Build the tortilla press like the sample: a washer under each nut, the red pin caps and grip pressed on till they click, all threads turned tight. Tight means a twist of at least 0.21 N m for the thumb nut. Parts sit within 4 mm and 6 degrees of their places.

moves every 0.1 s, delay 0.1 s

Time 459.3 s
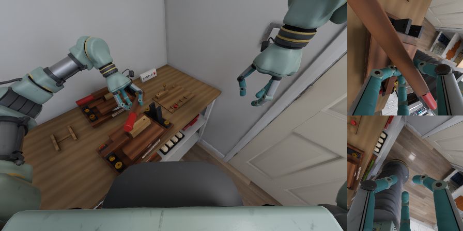C550 R560560322500600499578499438039t500472647i524514647m476514646e619514286 L453590341542587473590464522021t500529646i505488641m495488641e384556305

L498498493506508502500
L497499489511516504500
L496499484516523507500
L496500482517525508500
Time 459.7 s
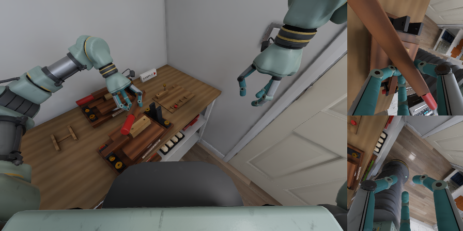C550 R560560322500600499578499438039t500472647i524514647m476514646e619514286 L453591339537589475593465512021t500529646i505488641m495488641e384555304

L497500481517526508500
L496502481516527509500
L496502481515528509500
L497502481514528510500
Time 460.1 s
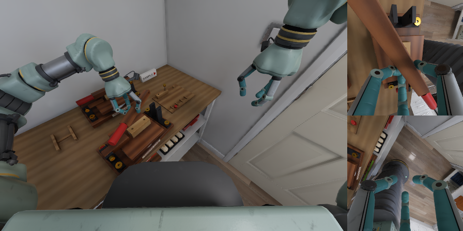C550 R560560322500600499578499438039t500472647i524514647m476514646e619514286 L451592334523596483594474479021t500529646i505488641m495488641e382551304

L497502481513528511500
L497503482512528511500
L498510484509523510500
L498516488506517507500
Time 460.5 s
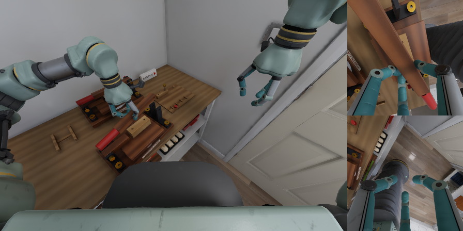C550 R560560322500600499578499438039t500472647i524514647m476514646e619515286 L450593329508599493586490449021t500529646i505488641m495488641e382546303

L499515492503510504500
hold
hold
hold
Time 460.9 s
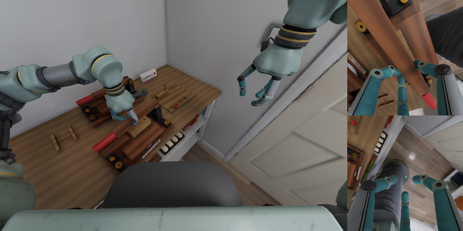C550 R560560322500600499578499438039t500472647i524514647m476514646e619514286 L449598327502600496579496439021t500529646i505488641m495488641e383546304

hold
L500498499503500503500
L500498499506500506500
L501498499508500509500
L501498499508500510500
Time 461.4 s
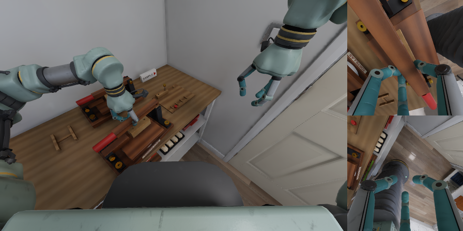C550 R560560322500600499578499438039t500472647i524514647m476514646e619515286 L449598327500600498579499439021t500529646i505488641m495488641e384545304

L502499499507500509500
L501500499505500507500
L501502499
L500504499
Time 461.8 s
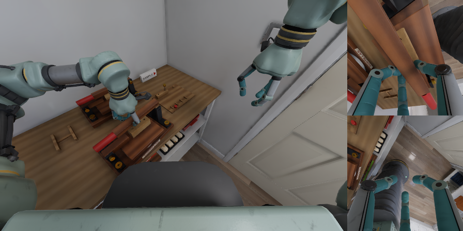C550 R560560322500600499578499438039t500472647i524514647m476514646e619514286 L449598328490599506579512439021t500529646i505488641m495488641e387542307

hold
hold
L500500498
L501499497
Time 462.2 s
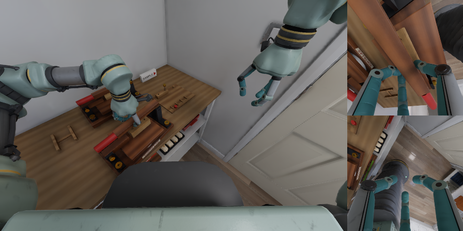C550 R560560322500600499578499438039t500472647i524514647m476514646e619515286 L449599328488599507578513439021t500529646i505488641m495488641e388542308

L502499496
L503498497
L502498497
hold
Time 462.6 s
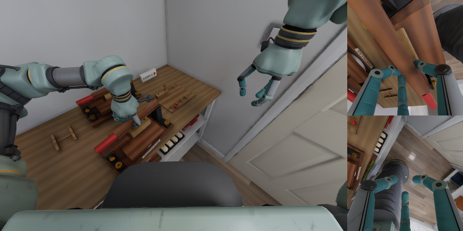C550 R560560322500600499578499438039t500472647i524514647m476514646e619515286 L450599327489599507578513440021t500529646i505488641m495488641e388542308

L500499499499500498500
L499500500497500496500
L498501500496500494500
L498502500495500493500
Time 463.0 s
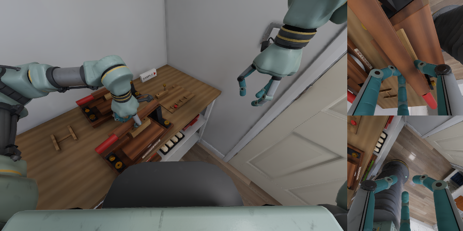C550 R560560322500600499578499438039t500472647i524514647m476514646e619515286 L450599327490599506579512440021t500529646i504488641m495488641e388543308

L497502500495500493500
L498503500495500494500
L497502501495500494500
L498503501496500495500
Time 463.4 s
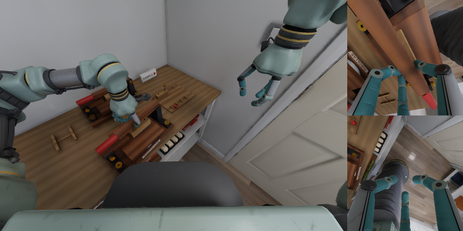C550 R560560322500600499578499438039t500472647i524514647m476514646e619515286 L450601327497600501579503439021t500529646i505488641m495488641e385546305

L498501500497500496500
L499500500
hold
hold
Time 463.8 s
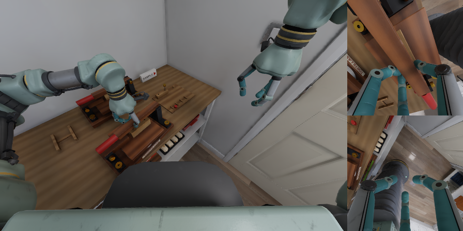C550 R560560322500600499578499438039t500472647i524514647m476514646e619515286 L449602328502600497579497439021t500529646i505488641m495488641e383548304

hold
L500499498
L500501498
L500503498
L500504499
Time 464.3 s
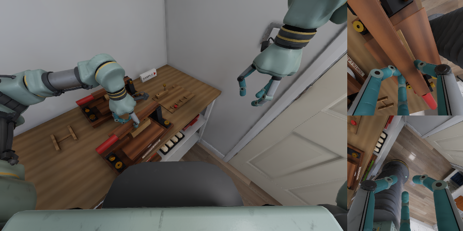C550 R560560322500600499578499438039t500472647i524514647m476514646e619515286 L449602328502600497579497439021t500529646i505488641m495488641e383548304

L500505499
L500505499
L500505498
L500505498500501500500
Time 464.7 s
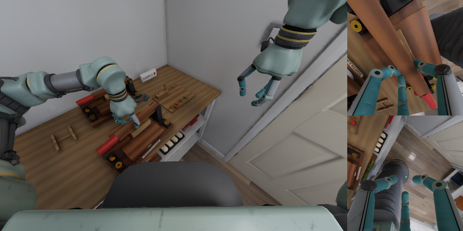C550 R560560322500600499578499438039t500472647i524514647m476514646e619515286 L449604328502600497579497439021t500529646i505488641m495488641e383549304

L500505498
L500505499
L500504499
hold
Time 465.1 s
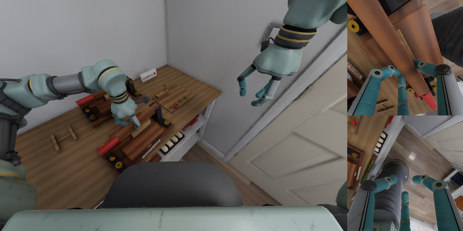C550 R560560322500600499578499438039t500472647i524514647m476514646e619515286 L450606328502600497579497439021t500529646i505488641m495488641e383550304

hold
L500498499
hold
hold
hold
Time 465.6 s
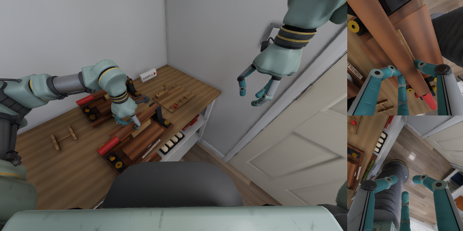C550 R560560323500600499578499438039t500472647i524514647m476514646e619515286 L450606328502600497579496439021t500529646i505488641m495488641e383550304

hold
hold
L499498498t500464482i477521477m521520479
Lt500484494i490510492m510509493
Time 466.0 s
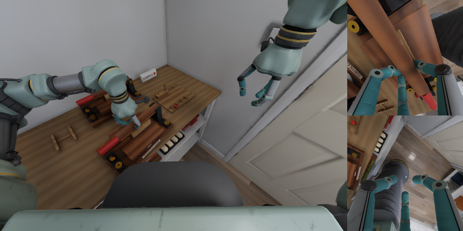C550 R560560322500600499578499438039t500472647i524514647m476514646e619515286 L450606328502600497579496439021t500529646i505488641m495488641e383550304

Lt500501500i500500501m500500501
Lt500502500i501499500m499499500
Lt500503500i502499500m498499500
L500499499t500503499i503499499m497499499
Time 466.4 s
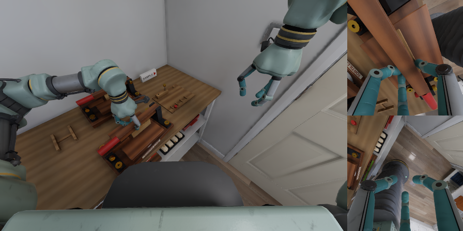C550 R560560322500600499578499438039t500472647i524514647m476514646e619514286 L449606328502600497579496439026t500532647i506486642m493486642e383550304

Lt500510500i517494503m484494503
Lt500514500i525492504m476493504
Lt500510500i524494504m477494504
Lt500502500i516497502m484496502
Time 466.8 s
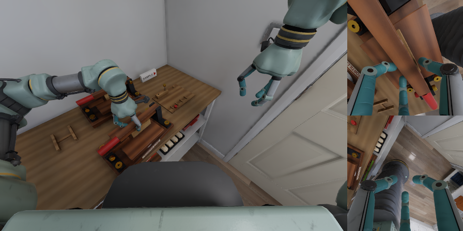C550 R560560322500600499578499437039t500472647i524514647m476514646e619515286 L449606328502600497579496439053t500543647i524481645m476481645e383550304

R499499499t500502500i498499500m501499500 Lt500497500i508499501m492498501
R491504509501507503500t500503499i497498499m502499499 L500491499i504499500m496499501
R480510522503516506500t500513495i484491493m515491494 L500481499
R467518539505527511500t500502500i498499500m503498500 L500471499
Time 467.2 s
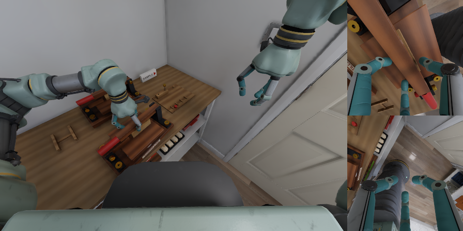C550 R559560324499600500576501435035t500474646i522512646m477513646e619515287 L450605328502600497579496439067t500542646i535479646m465479646e383550304

R456525553507535514500t500510496i487493494m512493495 L500466500i501500500m499500500
R449529561508541517500t500496502i506504503m495503503 L499472499
R445531564508544519500t500496502 L499481499
R444532565506545521500t500494503
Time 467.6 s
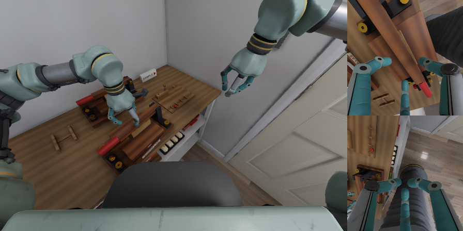C550 R546568340487599509547515413020t500480644i514509644m484509644e614521296 L450596328502600497579497439068t500542646i536479646m464479647e383545304

R443532565504544523500
R444532566502543525500
R444532566501542526500
R444533566500542528500
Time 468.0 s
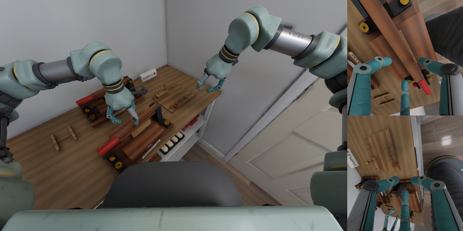C550 R528578361471593523498523403031t500476647i520512646m479512646e605534308 L449595328502600497579497439068t500542646i536479646m464479647e383543304

R444533566499541528500
R444533566497540530500
R444533566496538531500
R444533567494536533500
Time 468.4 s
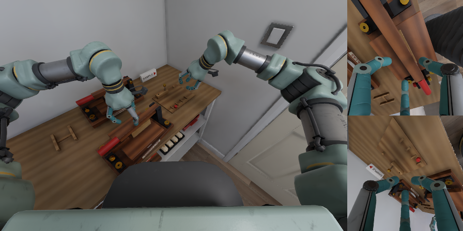C551 R510588382458583536452513413031t500476647i520512646m479512646e593549317 L449595327502600497579497439068t500542646i536479646m464479647e383543304

R444533567492535535500
R445533567491534536500
R445534565491533536500
R454536554492528531500
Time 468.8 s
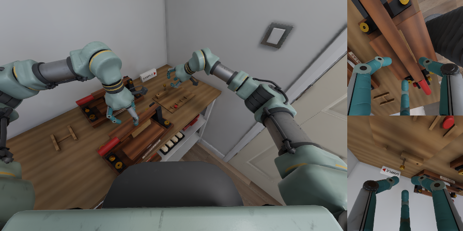C551 R492598403445569547424483437031t500476647i520512646m479512646e574566323 L449595327502600497579497439068t500542646i536479646m464479647e383543304

R466538538494521523500
R481531521
R492519509
R498507503500503503500
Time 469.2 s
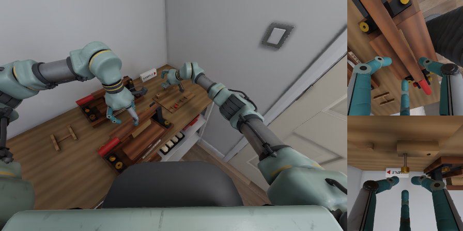C551 R481608416441559555419460456031t500476647i520512646m479512646e555577323 L450595327502600497579496439068t500542646i536479646m464479647e384543303

hold
hold
R501498498501500500500 L501499499
hold
hold
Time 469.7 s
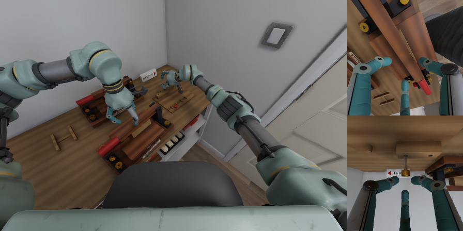C551 R481610417441558556419459457031t500476647i520512646m479512646e552578323 L450595327502600497579496439068t500542646i536479646m464479647e384543304

hold
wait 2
R502497497 L502499499
hold
hold
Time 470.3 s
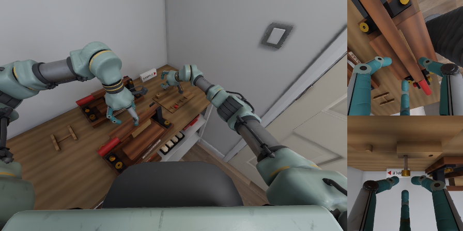C551 R481610417441558556419459457031t500476647i520512646m479512646e553578323 L450595327502600497579496439068t500542646i536479646m464479647e384543304

hold
R501492498 L501496499
R501487498 L501493499
R501487498
hold
